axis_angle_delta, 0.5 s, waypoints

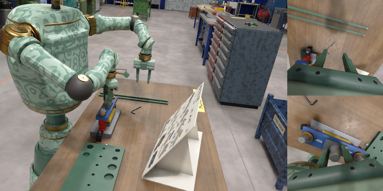R 298 12 129, 0 0 -100, 77 -64 0, 39. L 381 268 164, 0 0 -100, 97 25 0, 49. Base. Camera 786 -957 663, -28 87 -42, 94 34 9

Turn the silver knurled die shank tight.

right position: 0.0 0.0 0.0; rotation: 0.00 0.08 -1.00 1.0; gripper: 2.3
left position: 0.0 0.0 0.0
